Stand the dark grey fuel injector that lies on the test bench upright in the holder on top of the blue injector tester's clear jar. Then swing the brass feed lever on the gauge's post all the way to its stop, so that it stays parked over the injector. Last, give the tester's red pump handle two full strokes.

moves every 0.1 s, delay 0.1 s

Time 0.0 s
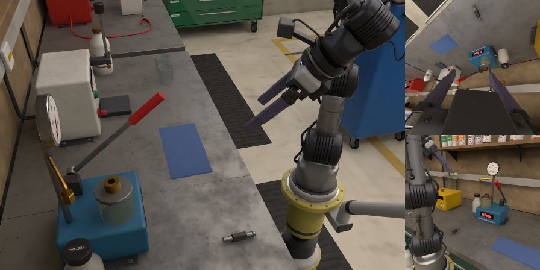C537 R526595397444579525463503407080e582559449

hold
R502510501500498500500
R506525503500496500494
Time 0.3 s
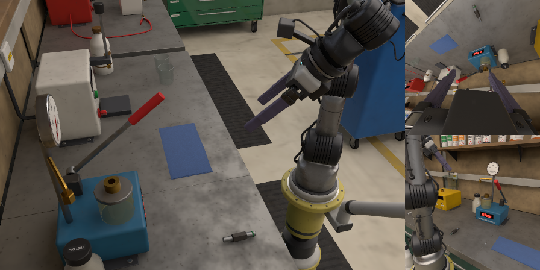C537 R526595397444579525464503407080e582559449

R509539504499493500500
R510547504499491500496
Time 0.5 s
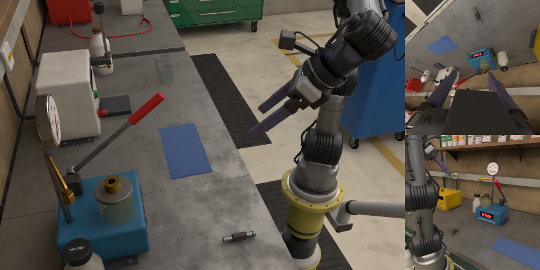C537 R528602397443579523467503406074e583559452

R510552504500491500500
R509553504500490500496
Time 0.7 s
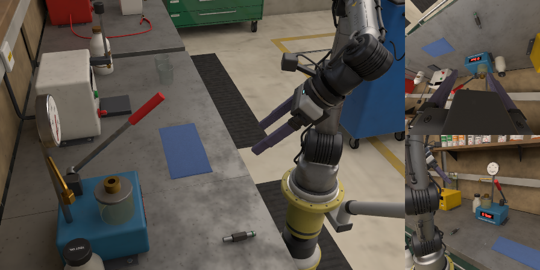C537 R530613398441579518474503403071e584560457

R506553504499489499500
R503539503499492499500
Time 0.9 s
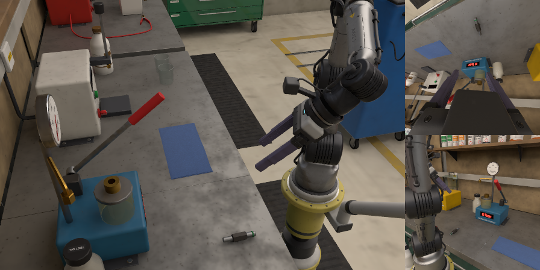C537 R531625399439578513482503402067e584562460

R501517502
R500503500499499499500
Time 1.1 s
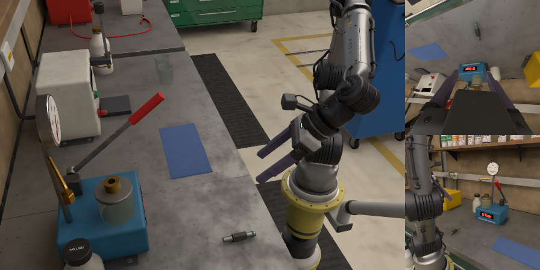C537 R532632400439579510486502401067e584562462

hold
hold
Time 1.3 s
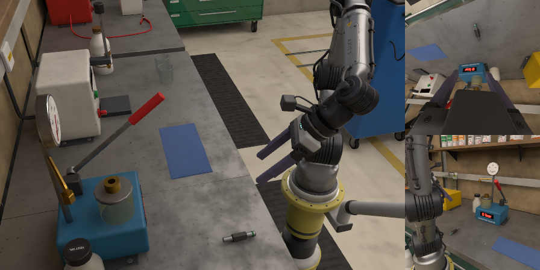C537 R532632400440579509487502401067e585563462

R500501500500500500481
R500512500500498500500
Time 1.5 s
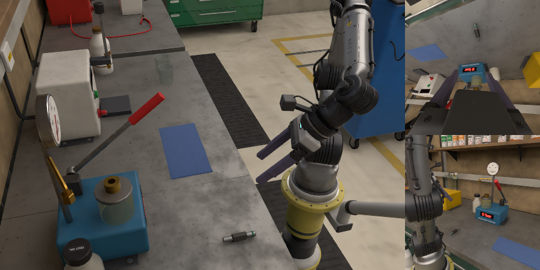C537 R532632400440579509487502401067e585563462

R499524500500496500500
R498532501500495500500
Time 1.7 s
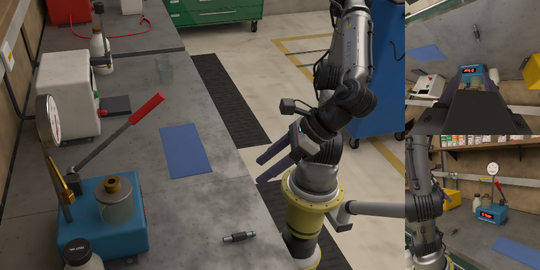C537 R532636400440579508489502401048e585563462

R498535501500494500500
R498536500500494500500
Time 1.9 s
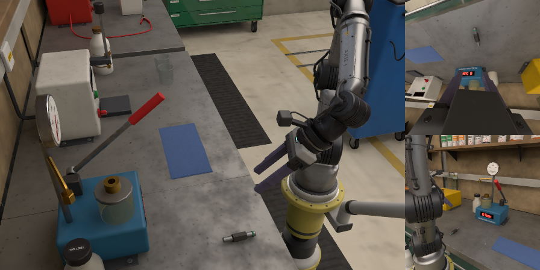C537 R531643400439579506493502400048e585563461

R498536500499493500500
R497535500499493500500
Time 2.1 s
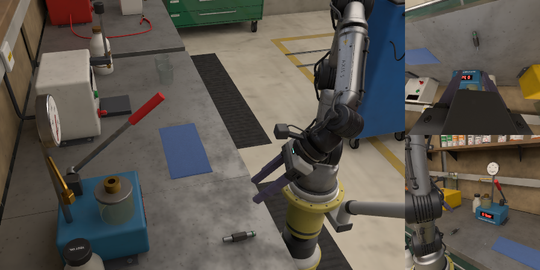C537 R531651400439579503498502400048e584563459

R496535500500492500500
R496535500500491500500
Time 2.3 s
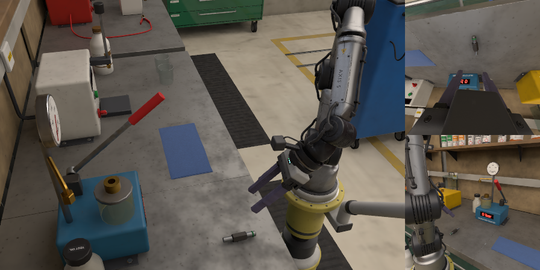C537 R530659400439579499503501400048e584564456

R496535499499491500500
R496535499499490500500
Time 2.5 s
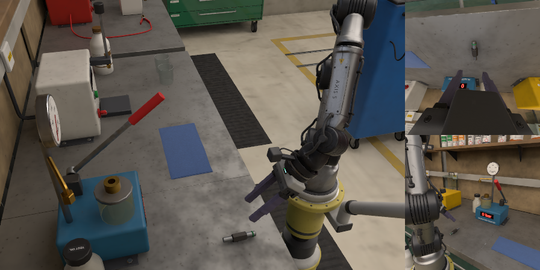C537 R529667400439579495510501401048e583565452

R495535499499489500500
R493533498499492500500
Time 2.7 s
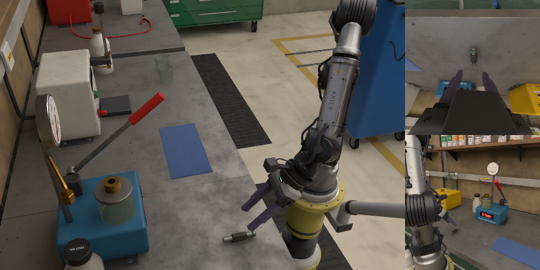C537 R528675399439579490518501402048e583567448

R492530498500495500494
R491525498
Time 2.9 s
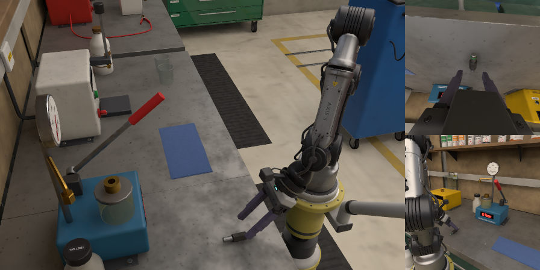C537 R526682399440579486523500403047e582571445

R492519498499499500494
R495511499499500500500
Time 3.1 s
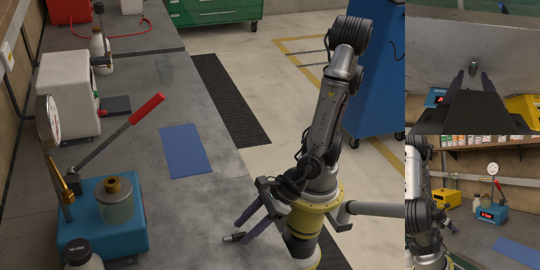C537 R524687399440579486524501403036e580575442

R498504500500500500464
hold
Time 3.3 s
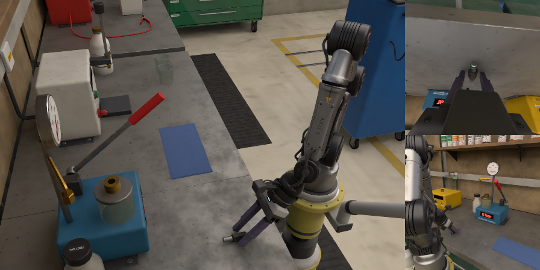C537 R523689399440579485524500403029e579577441

hold
hold
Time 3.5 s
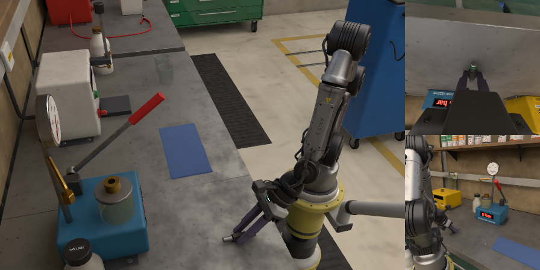C537 R523689398441579485524500403021e579577441

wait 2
R498484500
R497468500499502500500
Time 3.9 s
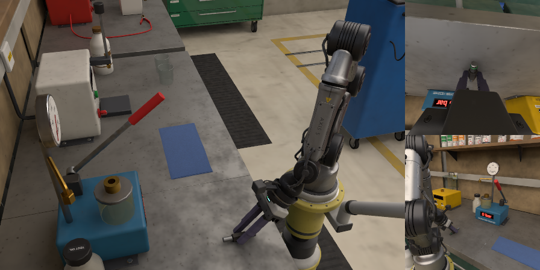C537 R523689399441579485524500403021e579577441

R494458500494509497500
R490454500487516495500
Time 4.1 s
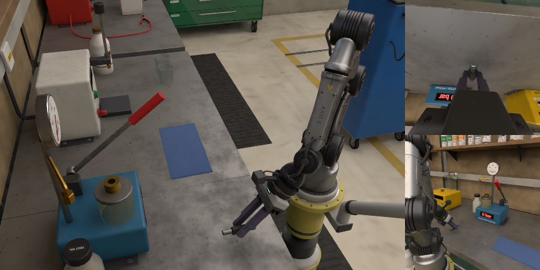C537 R523680399441579485522498402021e581573443

R486454500483521494500
R483456501483523493500e516486515
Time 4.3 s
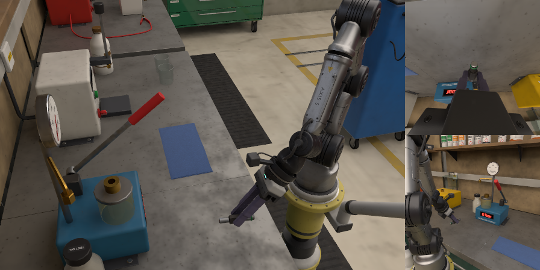C537 R520670399442580484508486401021e584567447

R480458500482524494500
R479460500482525495500
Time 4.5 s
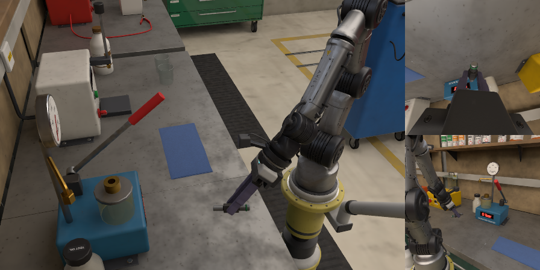C537 R516661399444581484489473404021e587563450

R477462501482525495500
R475465501481524496500
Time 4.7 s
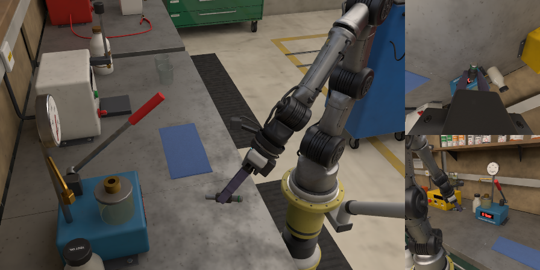C537 R511652399444581483470462413021e590562452

R474468500481524498500
R473470501481525499500
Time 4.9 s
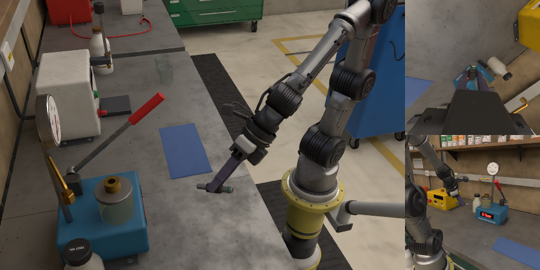C537 R506645399444580481454451426021e592561451

R472472501481525499500
R471474501481524499500
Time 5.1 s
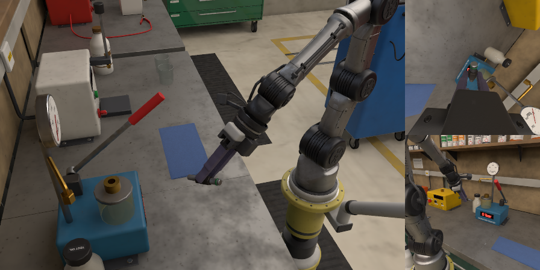C537 R500638399441578481441442444021e592561450

R471477501481524499500
R471479501480524499500
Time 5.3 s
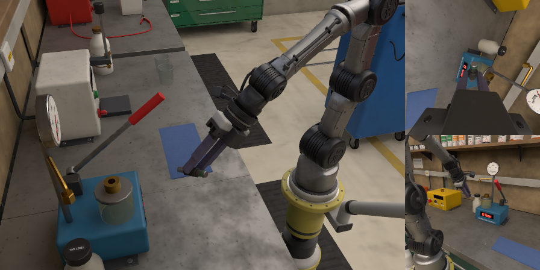C537 R493633399438576481432436465021e590560449

R471481500480524500500
R471484500481524501500
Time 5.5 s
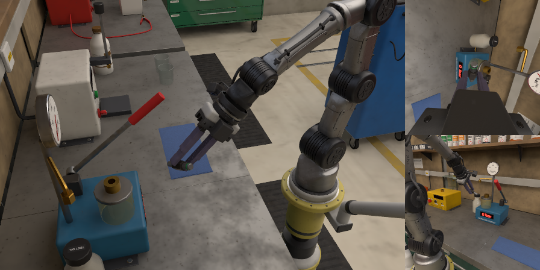C537 R487628399435574481427433488021e588560447

R471487500480523501500
R472488501479523501500
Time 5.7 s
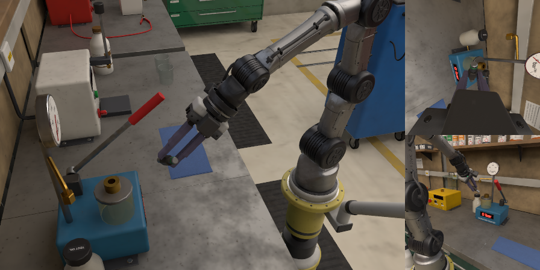C537 R481625399432571482427433511021e585560445

R473490501479523501500
R474493500479523500500
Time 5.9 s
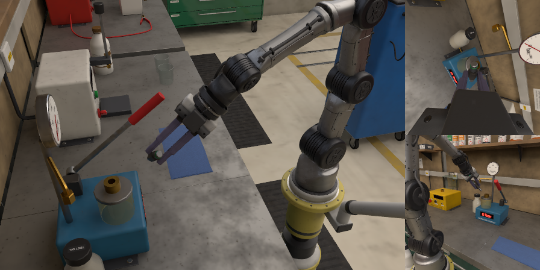C537 R474623399429568483431436534021e582560443

R475495500479523500500
R476496500479523501500
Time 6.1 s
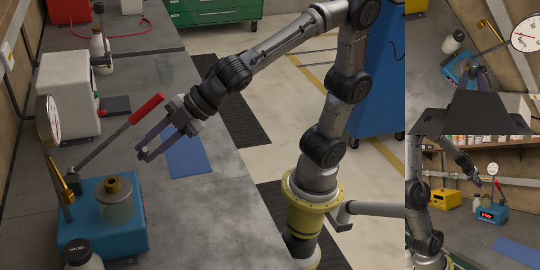C537 R469622399426566485439443555021e578560441

R478498500479523501500
R480501500478523500500
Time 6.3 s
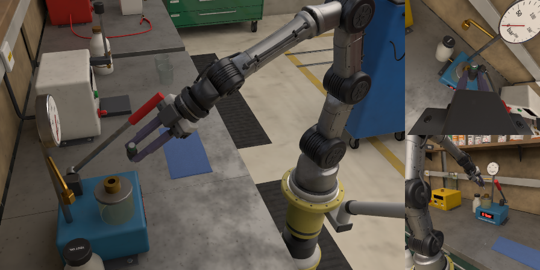C537 R463621399423563488450453573021e575561439

R482503500478522500500
R483504500478522499500
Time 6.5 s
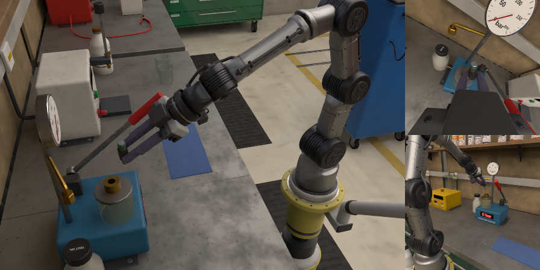C537 R459622399422562491464467587021e571562437

R486505500478522499500
R488507500480520499500
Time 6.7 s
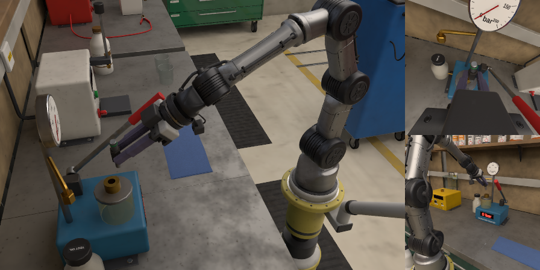C537 R456623399421561494479482596021e568563436

R490511500486513499500
R491515500493507499500
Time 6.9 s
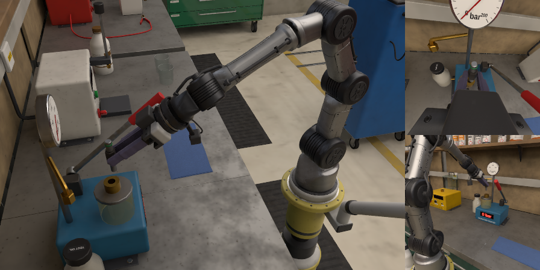C537 R453624399421561496492496600021e565564434

R495510500
hold
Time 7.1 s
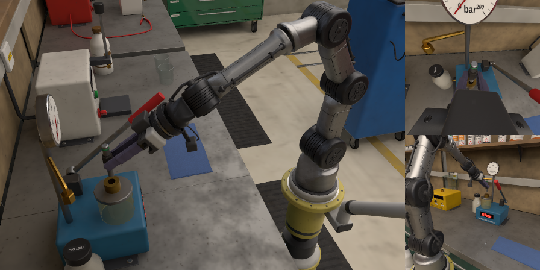C537 R451628399422562497496499600021e562565433

hold
hold
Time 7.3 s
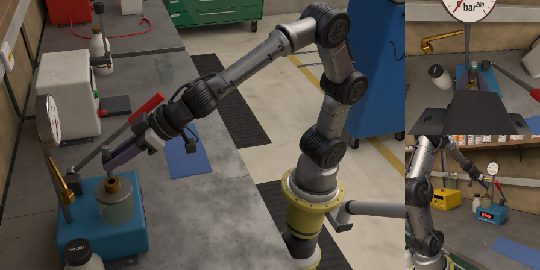C537 R451628399421562497496500600021e562566433

R500505499
R499511499
R500514499
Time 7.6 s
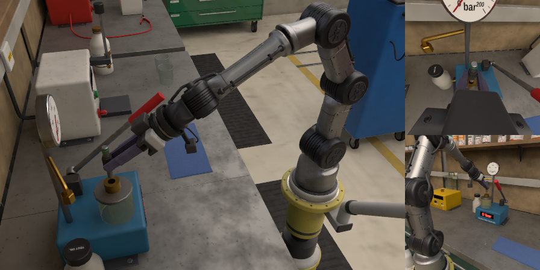C537 R451629399421562497496500600021e562566432

R500513500
R500513500
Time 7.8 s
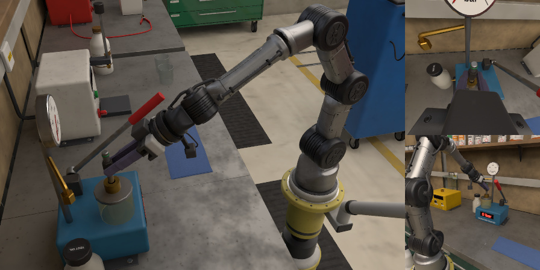C537 R451632399421562497496500600021e561567432

R500512500
R500507500
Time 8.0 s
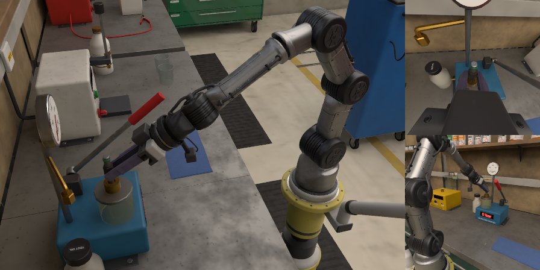C537 R451635399421562497496500600021e560568432

hold
hold
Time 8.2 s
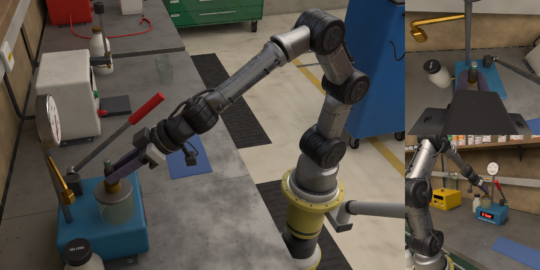C537 R451637399421562497496499600021e560569431

R501500500500500500518
hold
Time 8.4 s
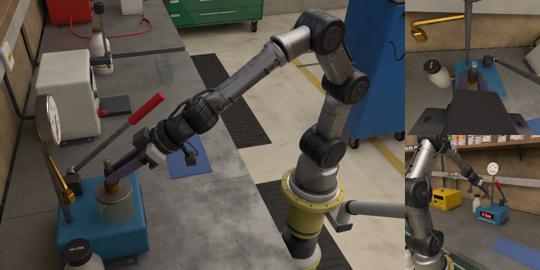C537 R451637399421562497496500600021e560569431

hold
R500501500
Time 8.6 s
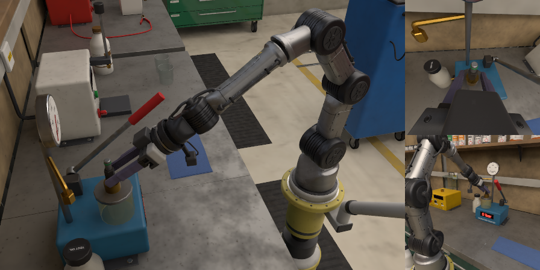C537 R451637399421562497496500600039e560569431

R501500500
R509494501
R518488500500501500500
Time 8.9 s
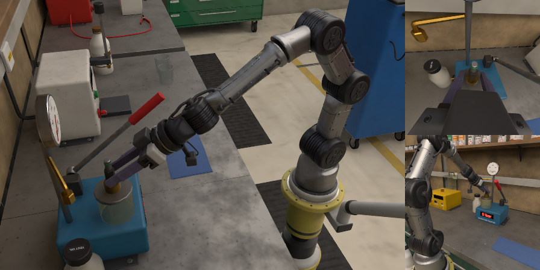C537 R451637399421562497496500600039e560569431

R520484492500504499500
R516483482499507499488
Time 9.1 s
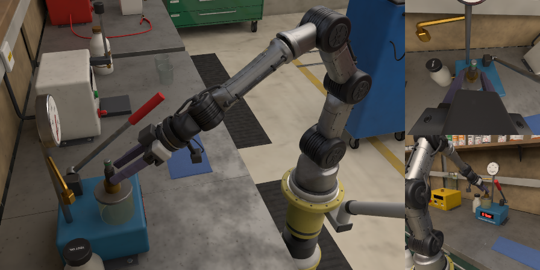C537 R455634399421561498497500600039e564567433

R506483470500509499500
R496485460500510498483
